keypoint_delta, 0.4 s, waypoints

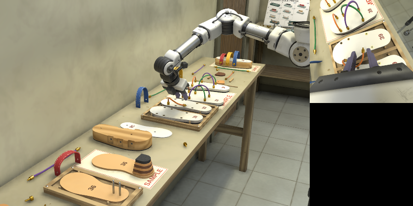R 121 572 1516, 38 77 51, 80 1 -60, 32. Base. Camera 659, 0 37 93, 100 0 0

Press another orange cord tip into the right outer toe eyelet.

R499530494520478516517478513 B500500500
